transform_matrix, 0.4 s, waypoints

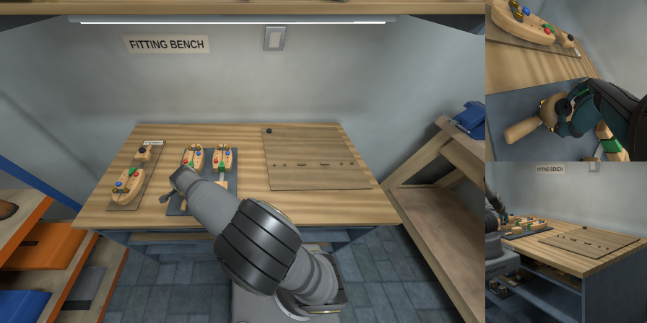R 366 384 54, -1 1 -100, 88 48 0, 13, tips 12 21 91, 16 56 92, 6 38 53. Base. Head 0 49. Camera 17 159 624, 65 0 -76, 0 -100 0
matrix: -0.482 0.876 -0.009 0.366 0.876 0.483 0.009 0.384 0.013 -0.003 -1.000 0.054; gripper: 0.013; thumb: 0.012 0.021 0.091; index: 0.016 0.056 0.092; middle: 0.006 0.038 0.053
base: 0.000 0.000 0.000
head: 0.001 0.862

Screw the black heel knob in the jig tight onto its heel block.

matrix: -0.421 0.907 -0.007 0.366 0.907 0.421 0.004 0.384 0.007 -0.005 -1.000 0.053; gripper: 0.000; thumb: 0.021 0.040 0.081; index: 0.018 0.039 0.082; middle: 0.006 0.037 0.053
